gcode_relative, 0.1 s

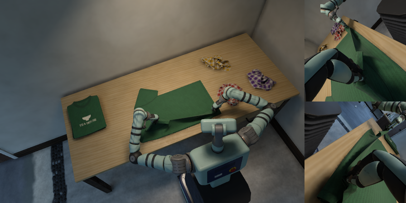R 418 -215 874, 0 0 -100, 0 100 0, 0, tips 12 29 105, 18 41 105, 7 42 106. L 475 256 943, 0 0 -100, 0 100 0, 0, tips 12 -30 106, 18 -43 106, 2 -43 106. Base. Camera -195 393 2394, 50 -11 -86, -35 -93 -9

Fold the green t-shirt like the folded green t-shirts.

T1 G91 G1 X-6.1 Y0.5 Z0.7 A0.0 B0.0 C0.0 S0.4
T2 G91 G1 X-6.8 Y-0.1 Z-0.4 A0.0 B0.0 C0.0 S0.0
M100 (base) 6.7 0.0 0.0
